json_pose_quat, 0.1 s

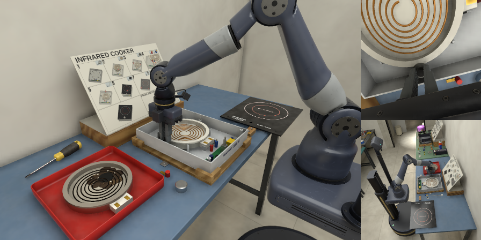R 506 231 60, 0 0 -100, -100 -1 0, 14. Base. Camera 42 719 466, 57 -69 -45, -77 -63 0
{"arm": {"position": [0.506, 0.231, 0.060], "rotation": [0.001, -0.709, 0.705, 0.002], "gripper": 0.014}, "base": [0.000, 0.000, 0.000]}

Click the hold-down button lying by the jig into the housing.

{"arm": {"position": [0.506, 0.230, 0.054], "rotation": [-0.002, -0.709, 0.705, 0.002], "gripper": 0.000}}
